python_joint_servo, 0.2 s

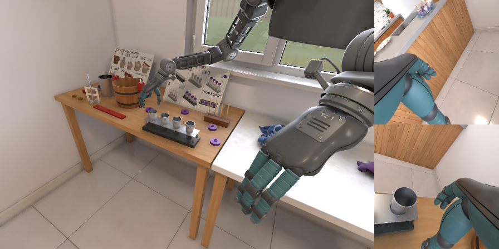R joints -16 37 8 93 42 -44 -7, 444 -473 119, 1 0 -100, 100 1 1, 73, tips 15 3 124, 24 91 126, 6 90 125, -10 40 66. L joints 2 38 -5 126 27 -84 25, 480 297 337, 0 0 -100, -100 0 0, 96, tips 15 12 123, 21 -106 124, 4 -106 125, -13 -107 122. Torso joints 546. Base. Camera 694 394 562, -41 -73 -54, -89 46 6
right.servo_j([-0.280, 0.638, 0.132, 1.625, 0.730, -0.765, -0.122])
right.gripper.move(0.073)
right.move_thumb(0.015, 0.003, 0.124)
right.move_index(0.024, 0.091, 0.126)
right.move_middle(0.006, 0.090, 0.125)
right.move_ring(-0.010, 0.040, 0.066)
left.servo_j([0.034, 0.655, -0.085, 2.204, 0.468, -1.460, 0.430])
left.gripper.move(0.096)
left.move_thumb(0.015, 0.012, 0.123)
left.move_index(0.021, -0.106, 0.124)
left.move_middle(0.004, -0.106, 0.125)
left.move_ring(-0.013, -0.107, 0.122)
torso.move(0.546)
base.move(0.000, 0.000, 0.000)

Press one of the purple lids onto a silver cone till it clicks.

right.servo_j([-0.250, 0.750, 0.101, 1.423, 1.103, -0.684, -0.512])
